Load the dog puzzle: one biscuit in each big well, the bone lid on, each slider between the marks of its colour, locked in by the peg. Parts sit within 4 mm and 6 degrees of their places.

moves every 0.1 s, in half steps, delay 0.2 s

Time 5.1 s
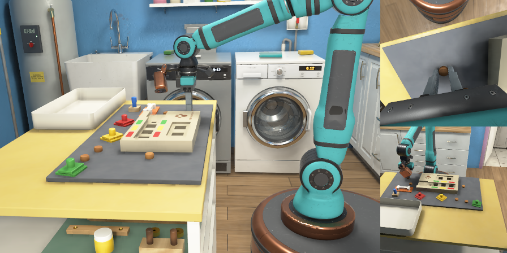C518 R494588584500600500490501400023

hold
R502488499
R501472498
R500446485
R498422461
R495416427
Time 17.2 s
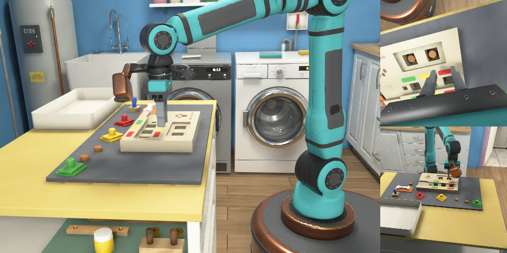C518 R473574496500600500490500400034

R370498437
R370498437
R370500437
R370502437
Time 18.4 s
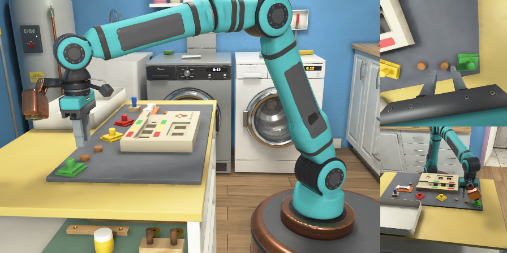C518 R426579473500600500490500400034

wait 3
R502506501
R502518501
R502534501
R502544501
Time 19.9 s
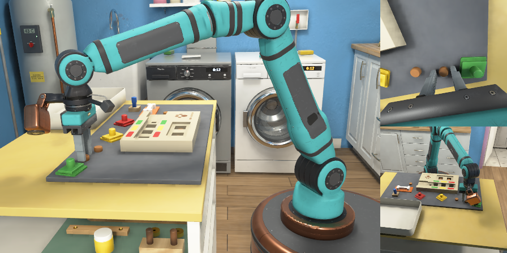C518 R426588473500600500490500400034

hold
R502498501500500500497
hold
R501496502498500501497
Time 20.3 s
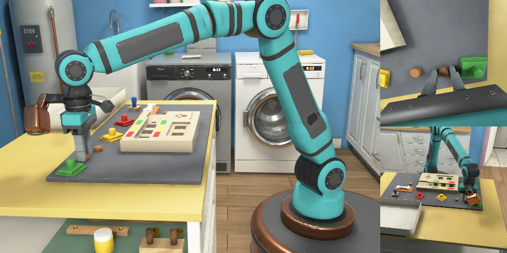C518 R426589473500600500490500400027

hold
R502496501498500501497
hold
hold
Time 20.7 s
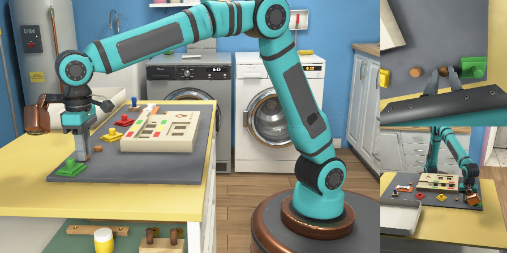C518 R425589473500600500490500400023

R502494501
R501482502
R503466503
R513444509
R528426520
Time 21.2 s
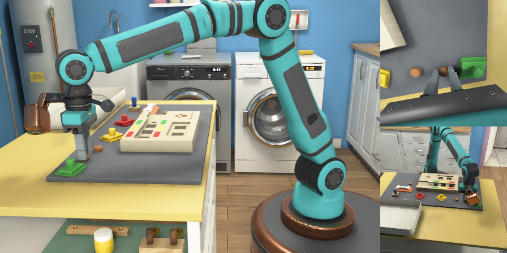C518 R426588473500600500490500400023

R556426539
R584436559
R604458574
R617476583
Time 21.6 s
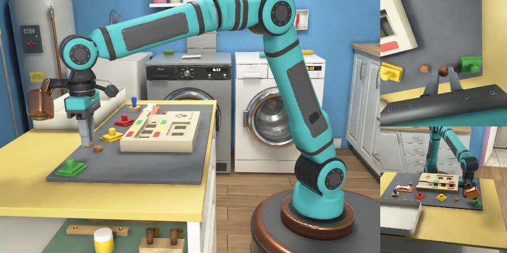C518 R430578476500600500490500400023

R619490584
R619500584502500499500
R609508577
R594518566
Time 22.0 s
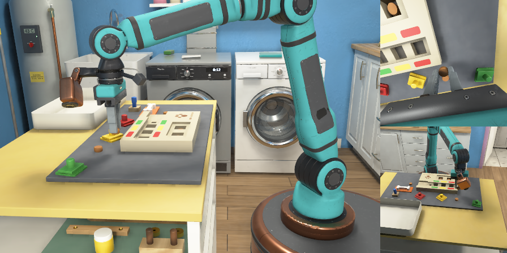C518 R446575487500600499490499400023

R566532547
R541544529
R520546513
R510540506
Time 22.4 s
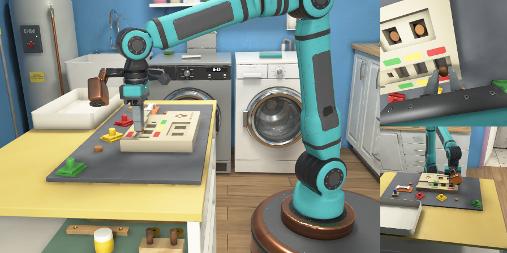C518 R460578497500600500490500401023

R505526503
hold
hold
hold
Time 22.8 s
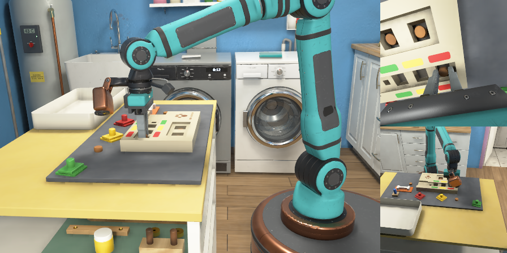C518 R461584498500600500490500401023

hold
R501498502500500500511
hold
hold
hold
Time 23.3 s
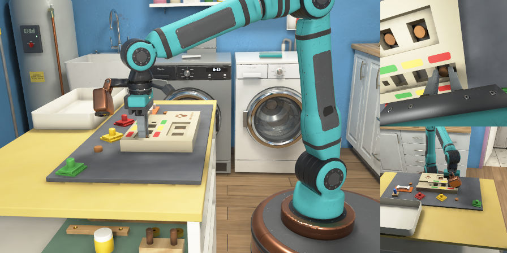C518 R461585498500600500490500401024

R502494501
R502484501
R500470500
R493456498
R480448495
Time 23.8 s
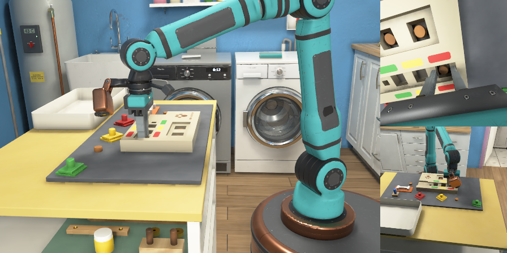C518 R461584498500600500490500401034

R449452487
R417462476
R390478469
R377490464
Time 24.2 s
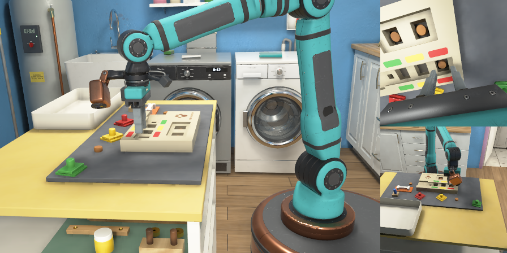C518 R459578497500600500490500401034

R379504466
R390512469
R420520478
R449522487
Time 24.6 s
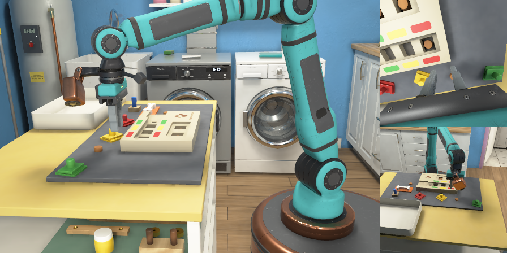C518 R442576492501600501490501401034

R476518494
R489510499499500502500
hold
hold
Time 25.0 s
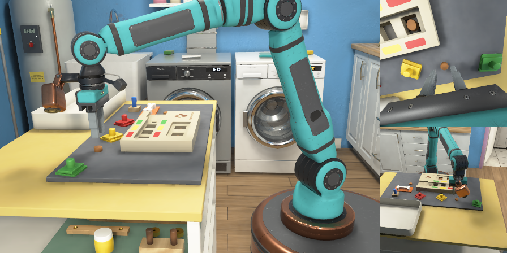C518 R431579489501600501490501401034

hold
hold
R502496501
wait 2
R502506501
R502516501
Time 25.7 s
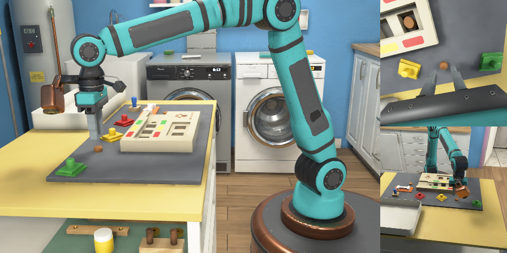C518 R430580489500600500490500400034

R502534501
R502544501
R502544501
R502536501
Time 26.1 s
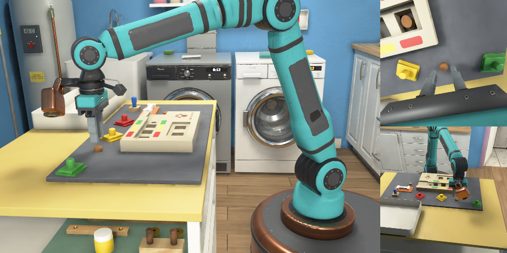C518 R430583489500600500490500400034

hold
hold
R501502502
hold
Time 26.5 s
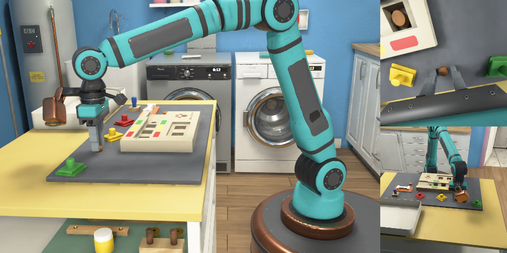C518 R431588489500600500490500400034

hold
hold
R502496501500500500497
R502496501500500500496
R502496501500500500497
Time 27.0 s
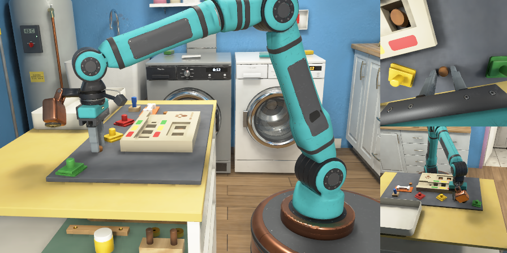C518 R430589489500600500490500400034

hold
R502498501500500500497
hold
R502498501500500500497
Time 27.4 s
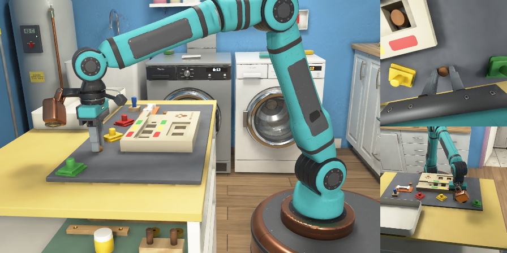C518 R430589489500600500490500400028

hold
R501496502500500500497
hold
R501494502
R502482501
R507464504
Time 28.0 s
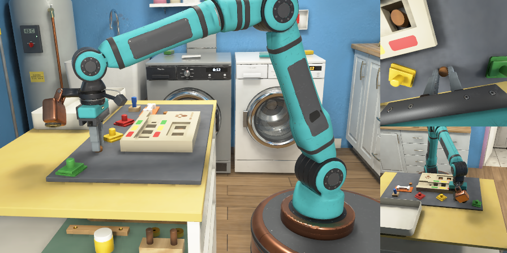C518 R430589489500600500490500400023

R523438517
R546422533
R574424555
R598440574
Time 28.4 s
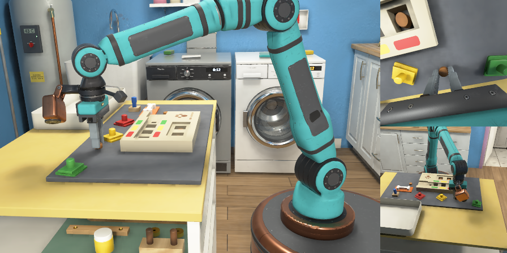C518 R431585489500600500490500400023

R616466585
R621484590
R618502587
R608514579
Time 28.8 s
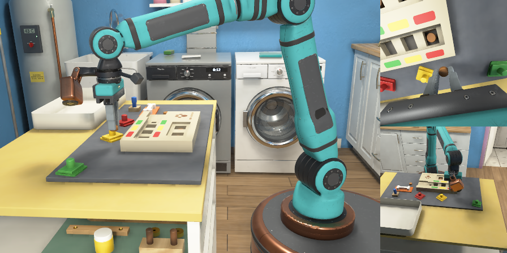C518 R443576498500600500490500401023

R579530558
R551540536
R526546520
R511542510
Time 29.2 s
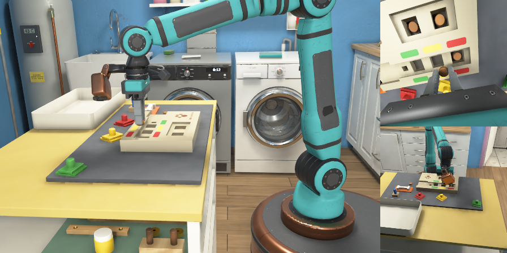C518 R460577510500600500490500400023

R505528505
hold
hold
hold
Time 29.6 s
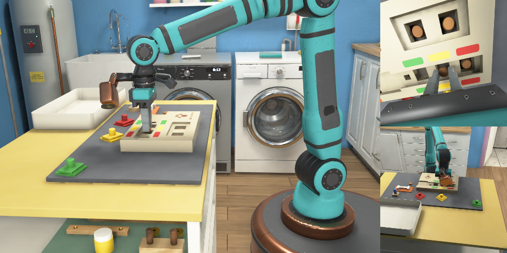C518 R462584512500600500490500401023

hold
R502498501500500500511
hold
hold
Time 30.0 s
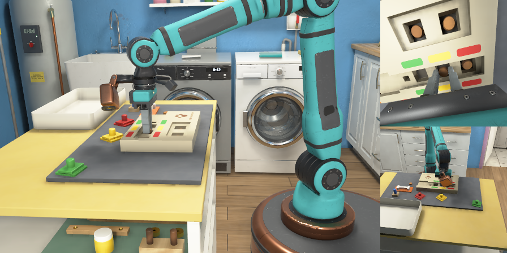C518 R463584512500600500490500400023

hold
R502496499
R502482499
R503466503
R505452517
R508448539
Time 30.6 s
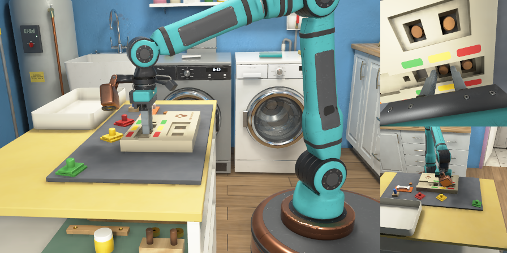C518 R463584512500600500490500400034

R514454575
R519464611
R522478639
R526488652
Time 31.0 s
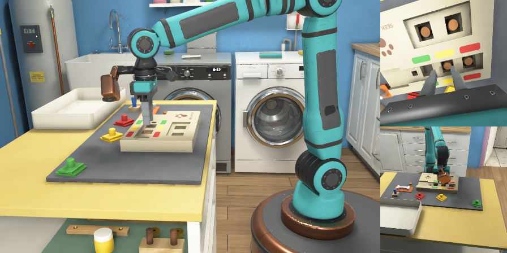C518 R463578516500600500490500400034

R527494656
R527498658
R528498660
R527500658
